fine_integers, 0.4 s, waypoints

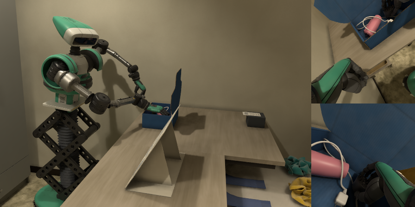R 588 101 839, 37 11 -92, 93 3 38, 52, tips 16 15 124, 21 80 125, 4 83 126, -13 75 121, -27 77 109. L 346 388 900, -30 0 -96, -96 -1 30, 0, tips 14 -42 123, 22 -51 126, 4 -50 126, -12 -51 122, -27 -53 109. Base. Camera 873 -1716 1462, -17 95 -27, 98 19 3
58822,10111,83885,19944,21075,5054,5191,1555,1471,12437,2143,8003,12536,394,8322,12578,-1312,7492,12138,-2731,7702,10920,34590,38792,90008,20692,-20535,-3136,0,1361,-4200,12252,2167,-5053,12571,351,-4977,12579,-1208,-5074,12190,-2724,-5306,10913,0,0,0

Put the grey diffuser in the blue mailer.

58456,10201,88085,19944,21091,5040,7048,1547,455,12438,2136,8880,12536,395,9206,12568,-1304,8886,12139,-2731,8917,10922,34593,38787,90006,20690,-20535,-3136,0,1463,-4335,12221,2092,-4830,12467,364,-4890,12534,-1209,-5069,12192,-2725,-5301,10914,1,4,2
